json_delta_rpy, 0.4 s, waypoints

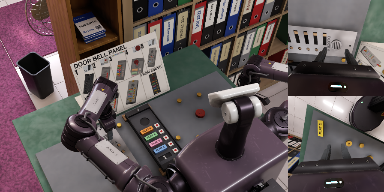R 346 -405 82, 0 0 -100, -45 89 0, 33. L 568 138 93, 0 0 -100, 100 -3 0, 60. Base. Camera -305 503 1441, 54 -34 -77, -54 -84 0

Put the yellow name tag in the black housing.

{"right": {"position": {"x": -26.6, "y": -76.5, "z": -0.6}, "rotation": {"roll": -0.3, "pitch": -0.2, "yaw": -12.5}}, "left": {"position": {"x": 0.3, "y": 0.3, "z": -0.2}, "rotation": {"roll": -0.1, "pitch": 0.0, "yaw": 0.0}}}
